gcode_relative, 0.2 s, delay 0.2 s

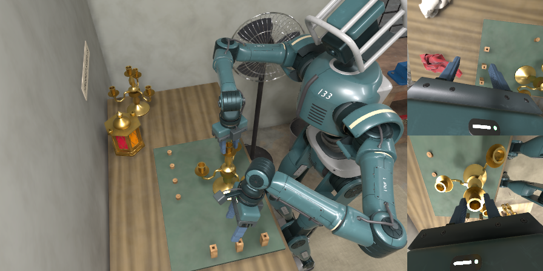R 422 37 259, 0 0 -100, -96 -29 0, 39. L 498 335 273, 31 8 -95, -11 -99 -11, 66. Base. Camera 652 745 1081, -14 -69 -72, -97 23 -3

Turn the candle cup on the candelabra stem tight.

T1 G91 G1 X0.0 Y0.2 Z0.4 A0.4 B0.1 C23.9 S38.9
